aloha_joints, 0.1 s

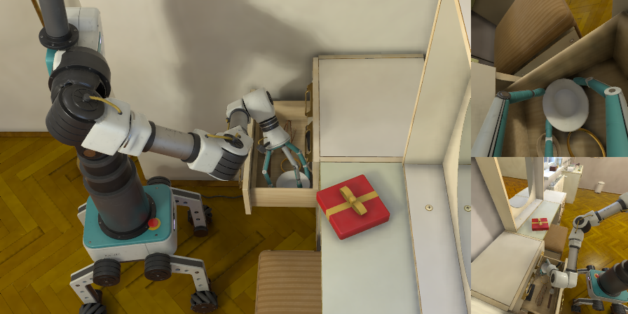R joints 62 0 -110 71 36 -100 -28, 570 -33 45, 31 -60 -74, -34 66 -67, 84, tips 0 -18 199, 56 31 200, -56 31 200. Torso joints 230. Camera 437 -1070 1566, -3 61 -79, 99 -7 -9
[1.075, 0.001, -1.915, 1.239, 0.627, -1.749, -0.487, 0.48, 0.000, -0.018, 0.199, 0.056, 0.031, 0.200, -0.056, 0.031, 0.200, 0.230]

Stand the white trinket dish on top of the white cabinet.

[1.087, 0.016, -1.901, 1.286, 0.630, -1.780, -0.483, 0.40, 0.000, -0.017, 0.199, 0.038, 0.028, 0.200, -0.038, 0.028, 0.199, 0.230]
